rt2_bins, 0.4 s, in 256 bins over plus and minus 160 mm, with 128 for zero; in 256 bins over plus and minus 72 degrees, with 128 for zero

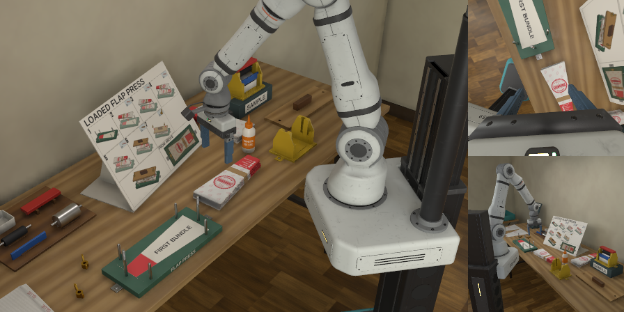R 396 -181 996, 0 0 -100, 50 -87 0, 90. Base. Camera 587 1210 1943, -14 -81 -57, -99 17 0

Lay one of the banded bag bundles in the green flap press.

0 96 69 77 129 128 149 56 128 128 128
